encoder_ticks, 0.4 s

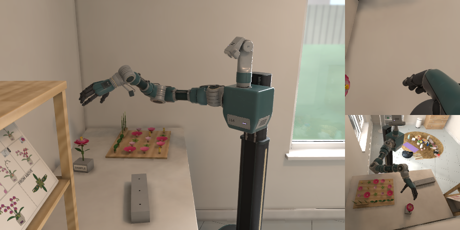R joints 75 70 -47 91 43 -74 -11, 610 -513 352, 22 -67 -71, 97 19 13, 96, tips 15 -12 123, 21 106 124, 4 106 125, -13 107 122, -28 104 102. Torso joints 655. Base. Camera 1376 856 727, -67 -69 -28, -72 69 0
2903,2840,1517,3088,2538,1206,1923,96,15,-12,123,21,106,124,4,106,125,-13,107,122,-28,104,102,655,0,0,2048

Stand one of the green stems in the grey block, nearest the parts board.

2839,2822,1677,2970,2739,1088,1951,96,15,-12,123,21,106,124,4,106,125,-13,107,122,-28,104,102,656,0,0,2048
